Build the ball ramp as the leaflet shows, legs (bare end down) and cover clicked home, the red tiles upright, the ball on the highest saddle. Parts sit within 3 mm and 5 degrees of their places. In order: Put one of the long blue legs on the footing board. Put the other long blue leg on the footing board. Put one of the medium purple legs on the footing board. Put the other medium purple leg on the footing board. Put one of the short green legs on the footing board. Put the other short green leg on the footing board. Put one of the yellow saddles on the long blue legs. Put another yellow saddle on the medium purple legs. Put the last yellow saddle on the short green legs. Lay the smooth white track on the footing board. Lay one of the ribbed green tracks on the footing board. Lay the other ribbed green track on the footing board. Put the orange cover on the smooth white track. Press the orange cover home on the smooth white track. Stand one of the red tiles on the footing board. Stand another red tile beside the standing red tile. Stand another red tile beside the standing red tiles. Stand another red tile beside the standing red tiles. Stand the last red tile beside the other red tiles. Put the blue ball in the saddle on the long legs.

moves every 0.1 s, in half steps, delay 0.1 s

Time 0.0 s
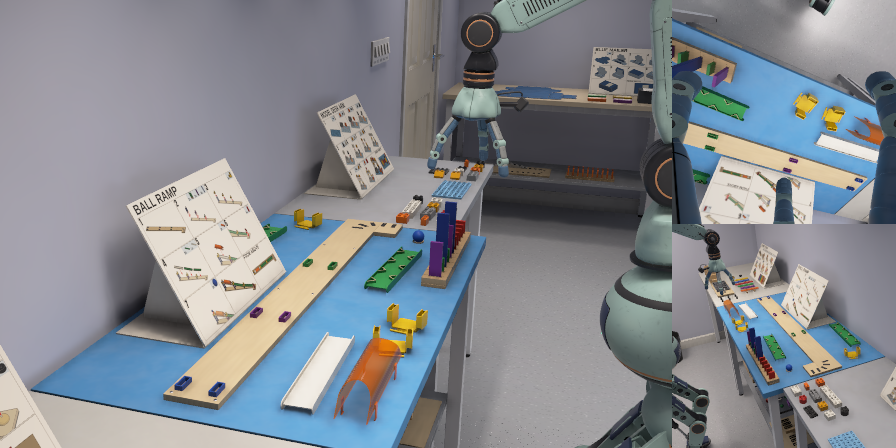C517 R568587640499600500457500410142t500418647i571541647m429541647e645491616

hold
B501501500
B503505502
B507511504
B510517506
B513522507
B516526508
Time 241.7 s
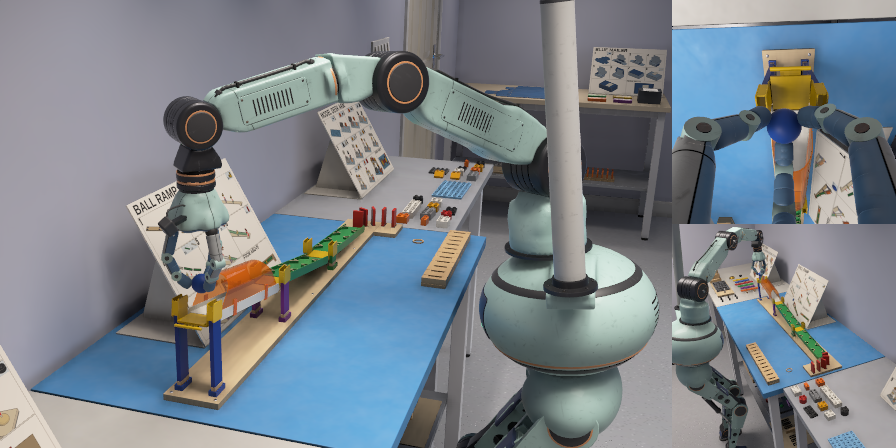C517 R445616551500600501435500576028t500478647i519511646m481511647e522543590

R492504488
hold
hold
hold
R494512500498500499500
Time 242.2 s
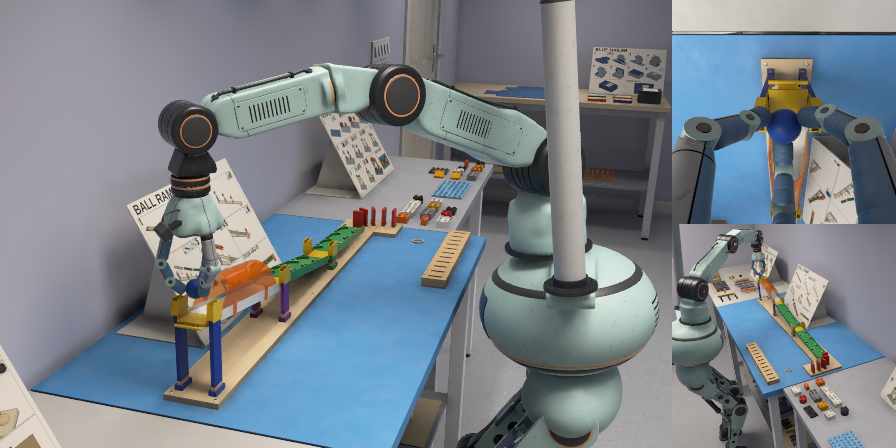C517 R444616549500600500433500575028t500478647i519511646m481511647e521548588

R490526498
R493532497
R498528499
R500524500
R500524500
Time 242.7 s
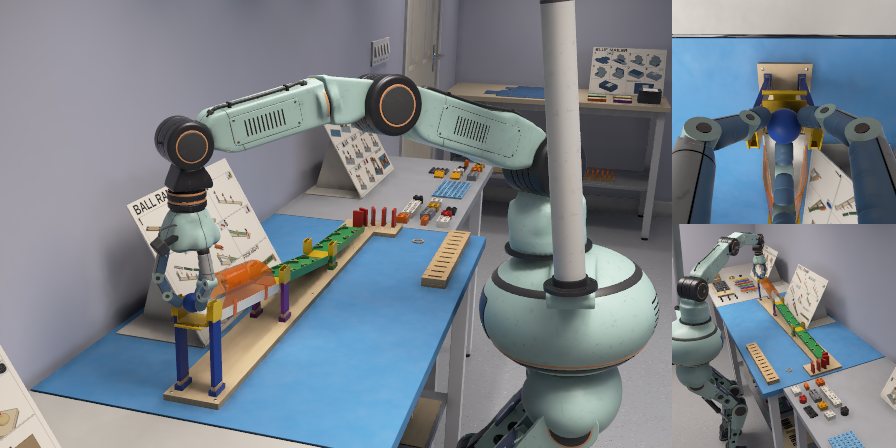C517 R443623548500600500433500575028t500478647i519511646m481511647e519552588

R500518500
R500510500
R500508500
R501508498
hold
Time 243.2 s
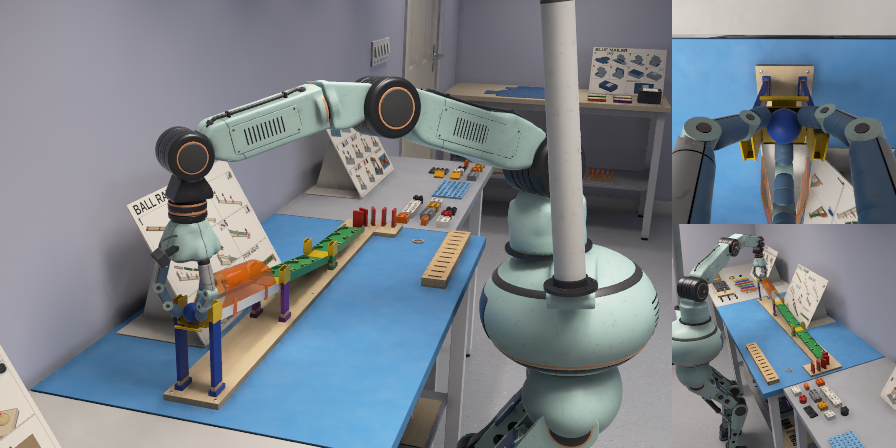C517 R442627548500600500433500575028t500478647i519511646m481511647e519553587

R499502497
R498502495
hold
hold
hold
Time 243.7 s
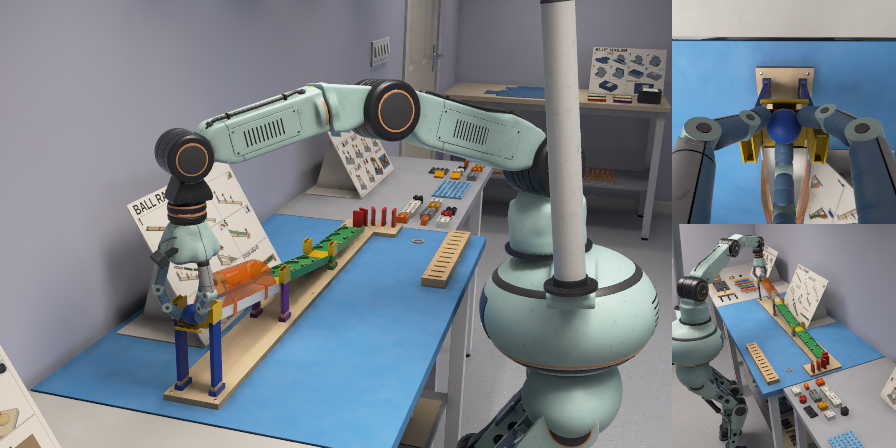C517 R442627547500600500433500575027t500478647i519511646m481511647e519554587

hold
R500500500t500504498i496497499m505497498
Rt500501500i499499500m502499500
Rt500499500i501501500m499501500
Rt500497500i502502500m497501500
Rt500495500i504503500m495502500
Rt500493500i506503500m494503500
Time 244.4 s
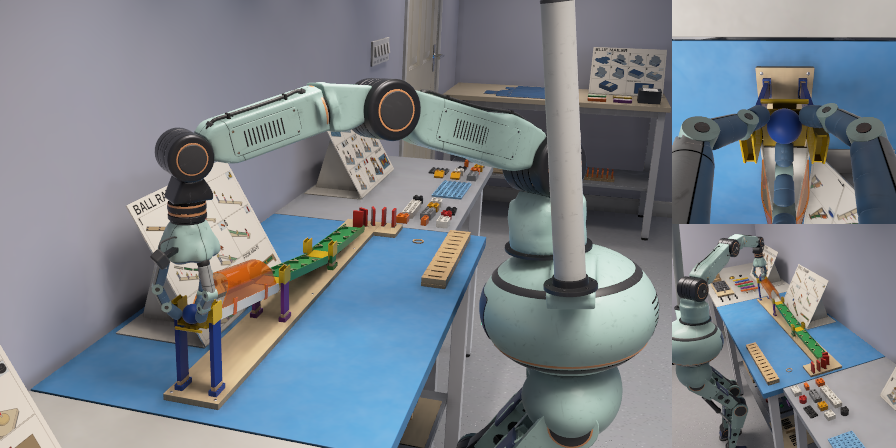C517 R442627547500600500433500575032t500476647i521512647m480512647e519554587

Rt500496500i503501500m496502500
hold
R500498500
R500494500
R500488500t500502499i499499499m502499499
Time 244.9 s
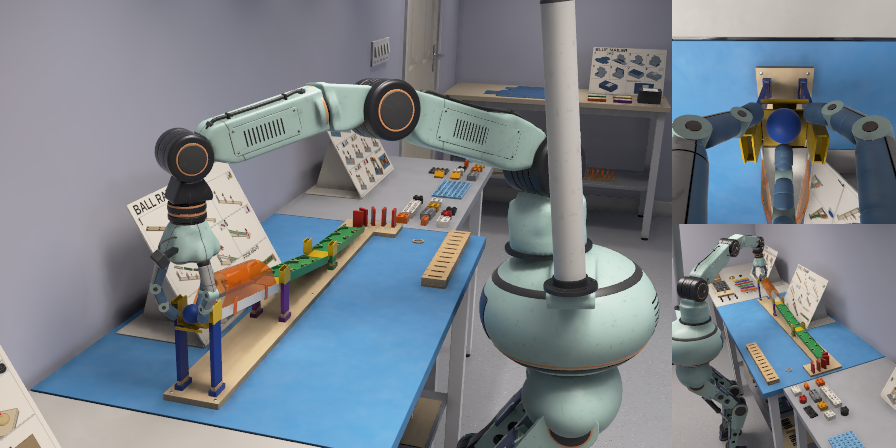C517 R442627547500600500433500575041t500471647i524514647m475514647e519554587

R500484500t500505498i494497498m506497498
R500486500t500505500i496497500m504498500
R500488500m503498501
R500490500t500501500i499499500m501499500
R500492500t500504499i495497498m506497498
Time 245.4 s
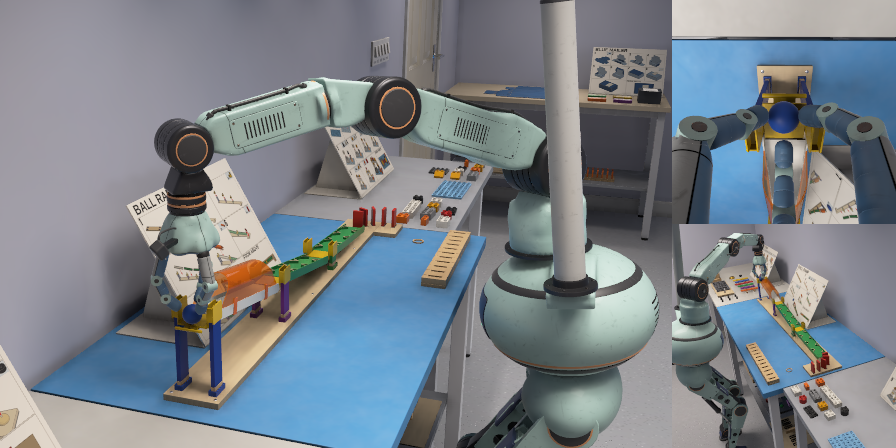C517 R442623547500600500433500575032t500476647i521511646m479512647e519553587

R500492500t500505500i496498500m505498500
R500492500t500504501m503498501
R500494500t500503501i498499501m502499501
R500496500t500505500i497498500m504498500
R500496500t500505500i496498500m504498500
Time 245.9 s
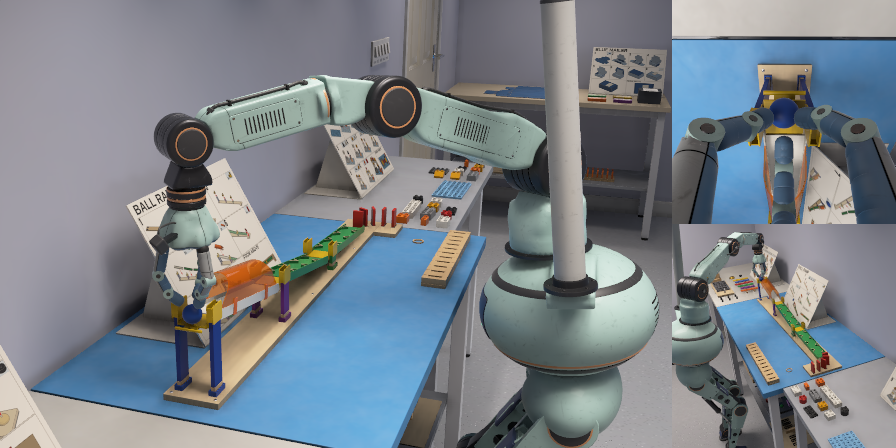C517 R442621547500600500433500575021t500481647i516509646m484509647e519552587

Rt500501500i499500500m501499500
Rt500504498i495498498m505497498
R498498499t500504500i496498500m504497500
Rm504498500
R500500500
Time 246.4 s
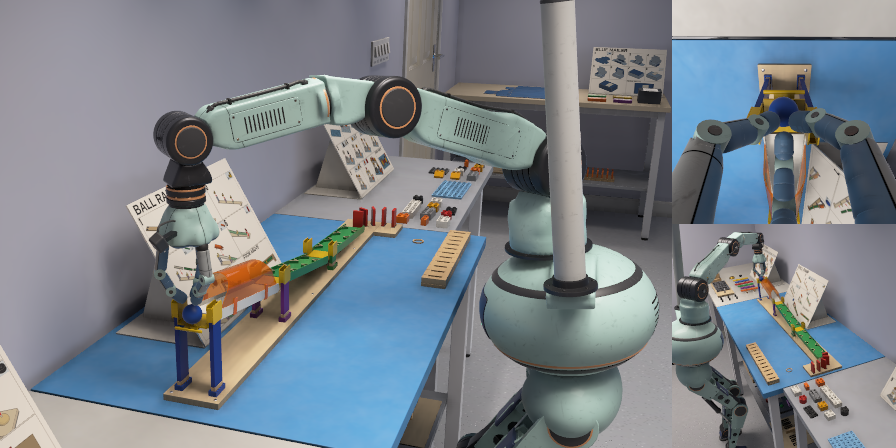C517 R442620547500600500433500575009t500488646i511507646m489506646e519552587

Rt500502499i498498499m503498499
Rt500504498i495497497m506497497
Rt500505500i496498500m504498500
Rt500503501i498499501
Rt500503501i498499502m502499501
Rt500504500i496498500m503498500
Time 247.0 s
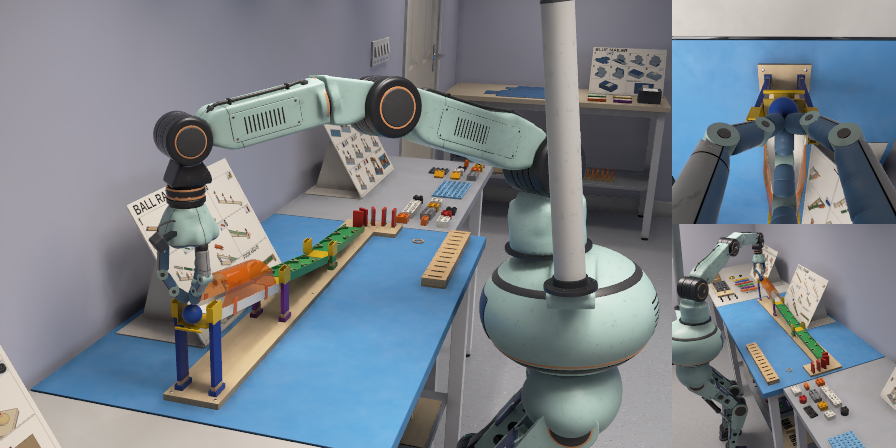C517 R442620547500600500433500575001t500492647i508505646m493504646e519552587

Rt500502499i499499499m501499499
Rt500505498i495497497m506496497
Rt500506497i494496497
Rm506496497
hold
Ri495497497
R501502498
R501504496
R501506496
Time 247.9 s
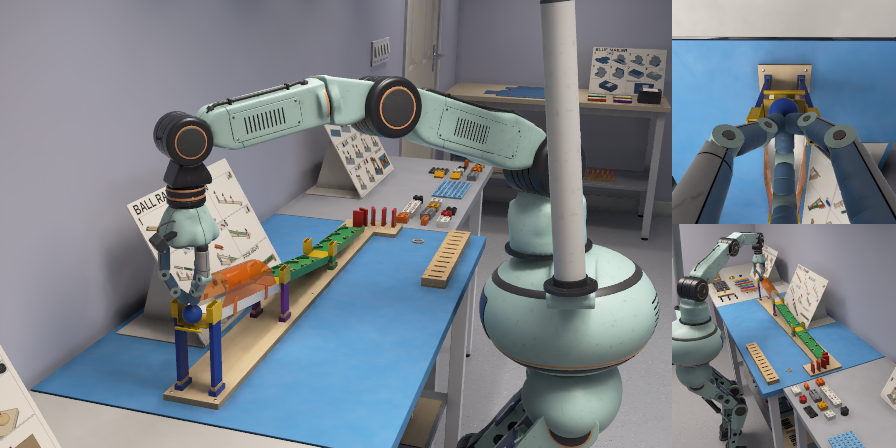C517 R442621547500600500433500575000t500493647i507504647m494504647e519553587

R500506500
R500504500
R500504500t500505497
R499504502m505497497
R500504504
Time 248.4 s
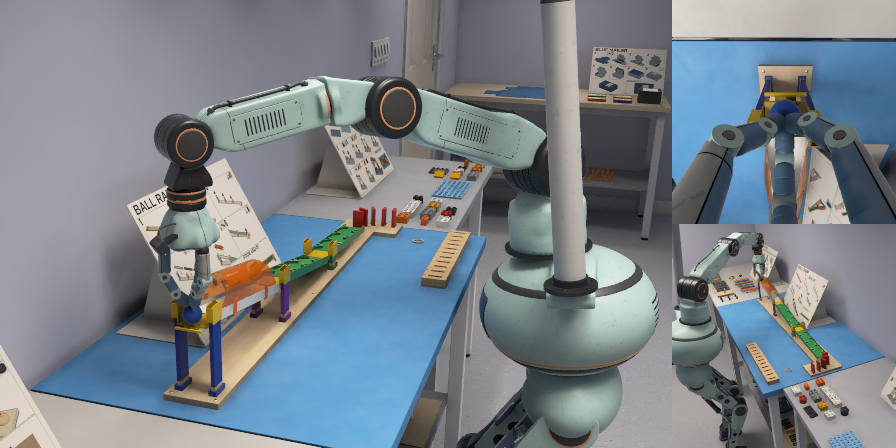C517 R442621547500600500433500575000t500493647i507504647m494504647e519553587

R502502507t500504498
R504502512
R505502515
R505502515
R505504515
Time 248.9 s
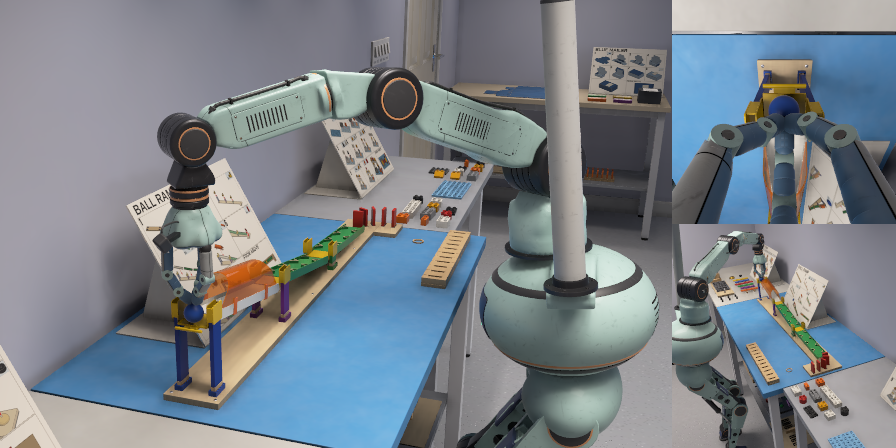C517 R443621550500600500433500575000t500493647i507504647m494504647e520549589

R504504517t500506497i494497497m507496496
R505504515
R504506512
R503506510t500506497m507495496
hold
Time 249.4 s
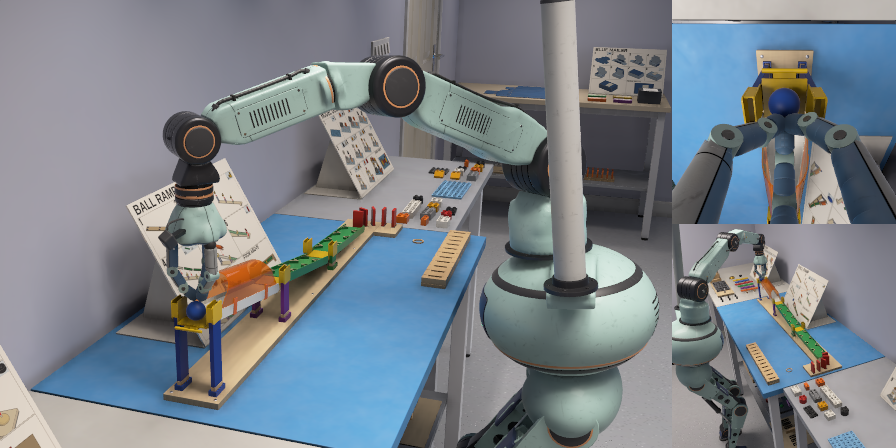C517 R444622554500600499433500575000t500493647i506504647m494504647e521545591

R499504502
Ri494496497
R500502500
R500500500
R500496500
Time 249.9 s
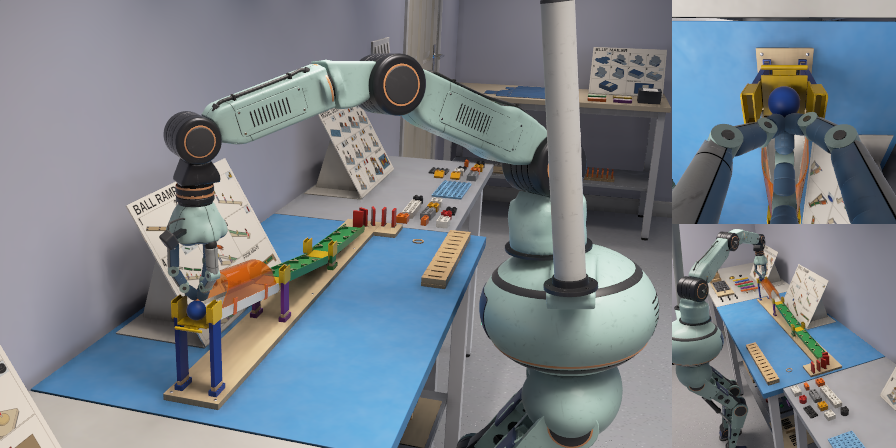C517 R444622554500600500433500575000t500493647i507504647m494504647e521544592

R499494502t500505498m506496497
R503498508i495497497
R506504513t500506498
R506506513t500506497i494496496m507495496
R503508510
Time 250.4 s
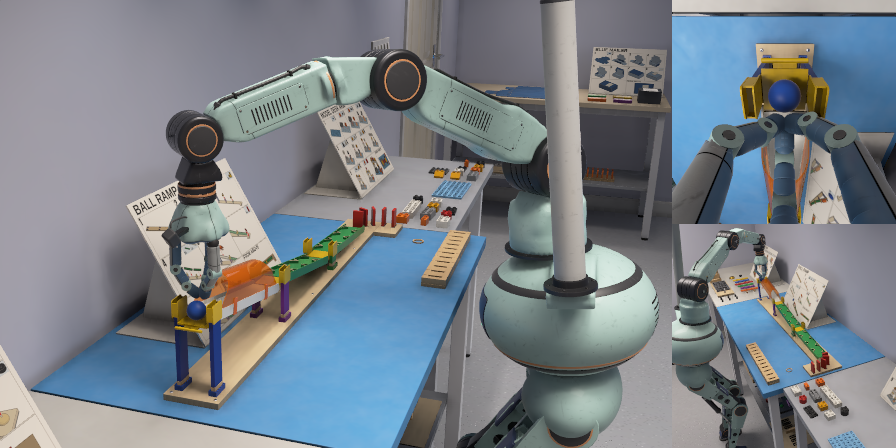C517 R445622556500600500433500575000t500493647i507504647m494504647e522542593

R502506505t500506497
hold
Rt500505498i495497498m506496497
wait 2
R500492500i495497497
R500484500
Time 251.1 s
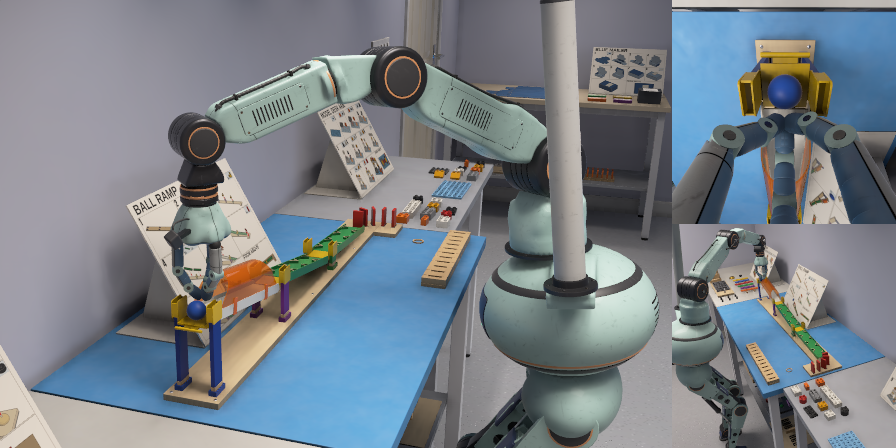C517 R446623557500600500433500575000t500493648i507504647m494504647e522541594

R501476498t500505497m505497497
R501474498t500504497
R500472500t500498498i500500498m499500498
R503470499t500486500i510506500m489506500
R505466498t500481500i517510500m482510500
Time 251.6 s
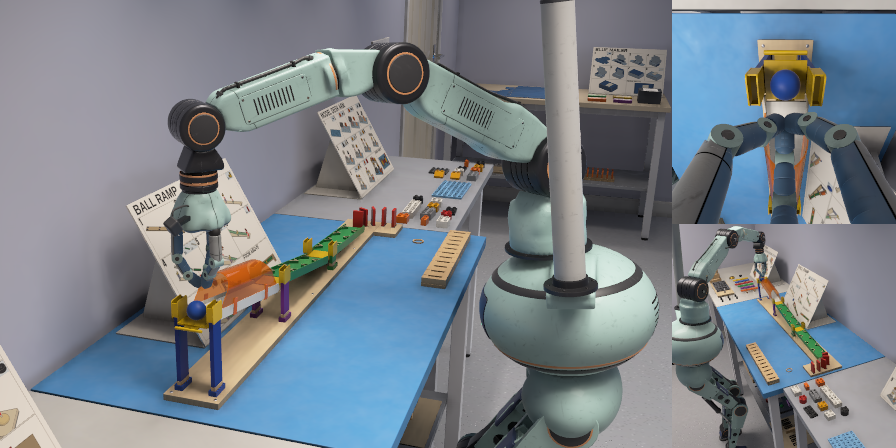C517 R446616557500600500433500575000t500492647i507504647m494504647e523539594

R510462495t500481500m483510500
R519460495i511506500
R524460492t500496500m495502500
R527462491
R527468491
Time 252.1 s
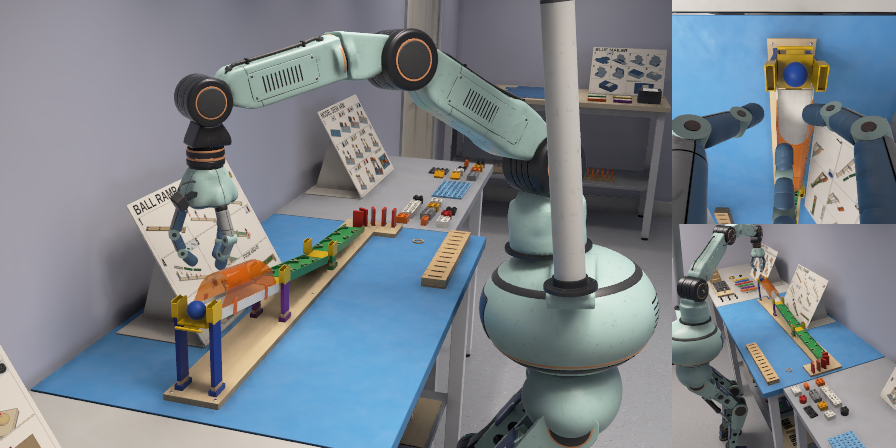C517 R450606556500600500433500575040t500471646i524514646m476514646e527533594

R524474492
R520478493
R515486495
R510490497
R505494498
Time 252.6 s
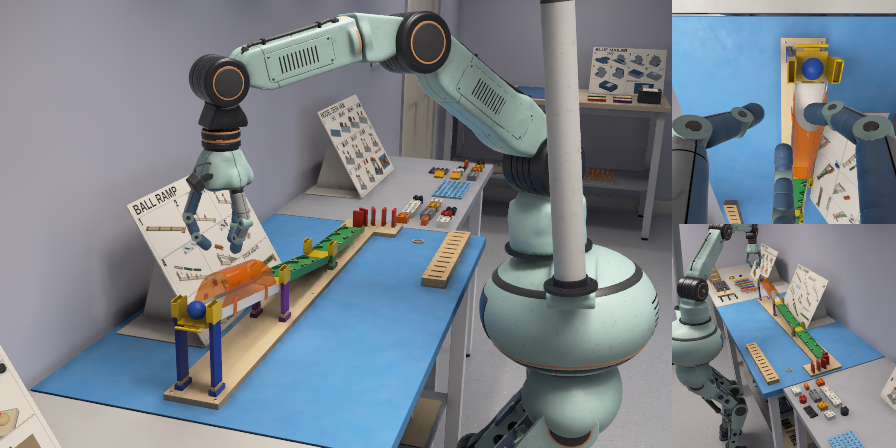C517 R456600554500600500433500575041t500472647i525514646m475514647e531527595

hold
hold
hold
hold
hold
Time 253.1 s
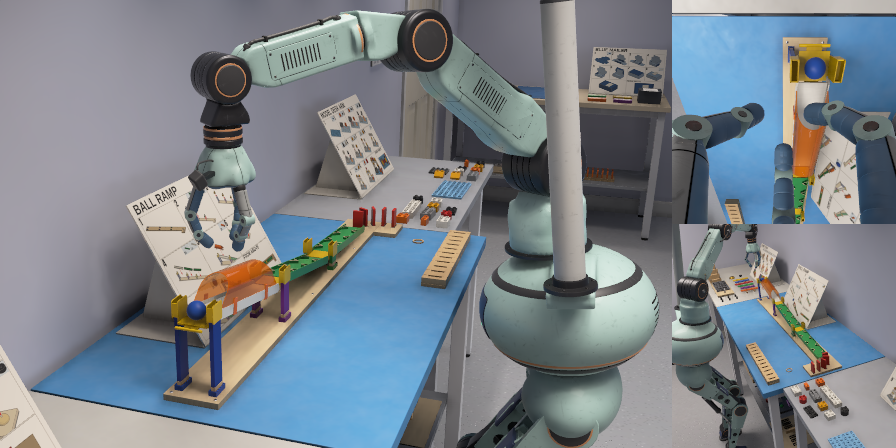C517 R456599553500600500433500575041t500472647i525514646m475514647e532526595

hold
hold
hold
hold
hold
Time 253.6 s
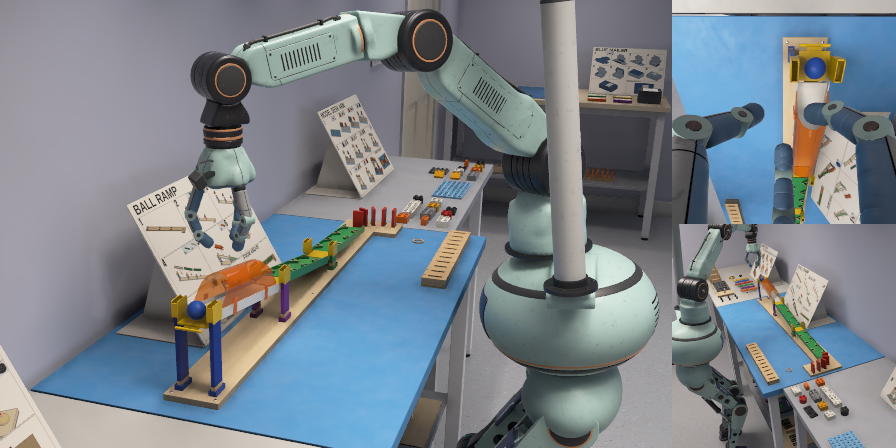C517 R456599553500600500433500575041t500472647i525514646m475514647e532526595

done
